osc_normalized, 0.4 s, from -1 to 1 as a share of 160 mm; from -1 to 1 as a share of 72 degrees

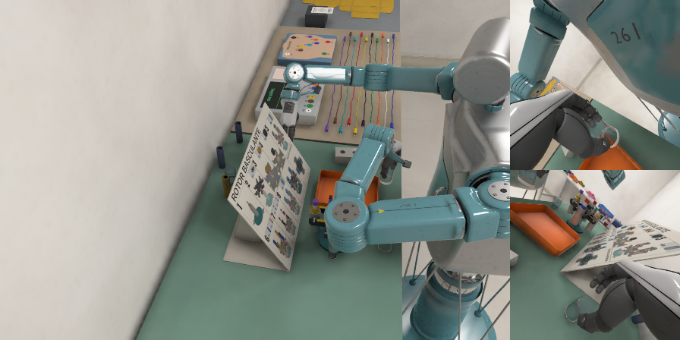R 595 -227 79, 0 3 -100, 5 100 3, 50, tips 15 14 124, 24 80 125, 6 80 125. L 272 -75 132, -1 -4 -100, 32 95 -4, 30, tips 15 -23 124, 24 -68 125, 6 -68 125. Base. Camera 376 916 1020, 22 -70 -68, -97 -25 -6

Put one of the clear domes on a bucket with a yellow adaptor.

[0.000, 0.000, 0.000, 0.000, 0.000, 0.000, -0.05, 0.000, 0.000, 0.000, 0.000, 0.000, 0.000, 0.000, 0.000, 0.000, 0.134, 0.459, 0.267, -0.002, 0.003, 0.032, 0.69, 0.000, 0.000, 0.000, 0.000, 0.000, 0.000, 0.000, 0.000, 0.000, 0.000, 0.000, 0.000]
